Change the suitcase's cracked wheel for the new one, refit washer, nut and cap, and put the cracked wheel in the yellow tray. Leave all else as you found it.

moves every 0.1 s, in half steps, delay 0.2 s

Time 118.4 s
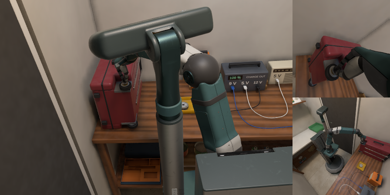C538 R460658492500600502442498581003t512534624i516558625m507545563e531597397

Rt505518494i503483494
Rt499500500i500499500
Rt499498500i499502500
R500496500t499496499i499504499
Rt500491499i499510499m500500502
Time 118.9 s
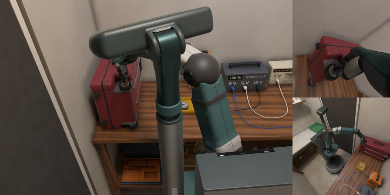C538 R461658492500600502442498581005t514533624i517560626m507545563e531597397

Rt501483499i499518499m500498506
Rt501487500i499513500m499500506
Rt501493500m499500506
Rt501499501m499500506
hold
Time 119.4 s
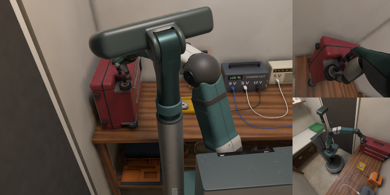C538 R461658492500600502442498581027t514518624i515576625m507544568e531597397

R502496499m500499503
R502490499
R500484500
R501482502
R504480500504500502500
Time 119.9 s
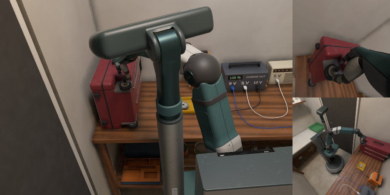C538 R461657492500600502442498581028t515517625i515577625m506543574e531597397

R512476500509502506500
R524472501514504510500
R540468503517508513500
R559466503519510512500
R579464505522514512500
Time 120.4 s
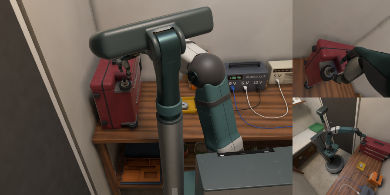C538 R463651492495600509443490582028t515517625i515577625m506543574e534595393

R588464509522516512500
R592464508522518512500
R588468509521518511500
R578474508520516509500
R562480509520512509500
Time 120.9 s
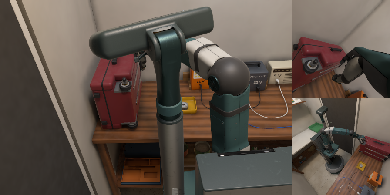C538 R483641494486595529457468584028t515517625i515577625m506543574e545591378

R546486506519510507500
R530492503515506505500
R515496502
hold
hold
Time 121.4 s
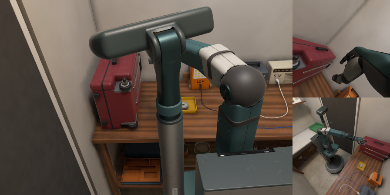C538 R497635496482587546469450581028t515517625i515577625m506543574e550591368

hold
hold
hold
hold
hold
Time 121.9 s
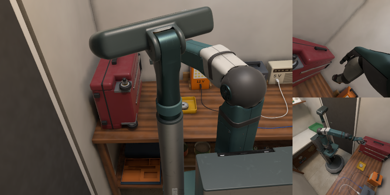C538 R498635497483587547469450581028t515517625i515577625m506543574e550591368

hold
hold
hold
hold
hold
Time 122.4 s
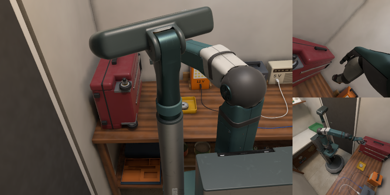C538 R498635497483587547469450581028t515517625i515577625m506543574e550591368

done
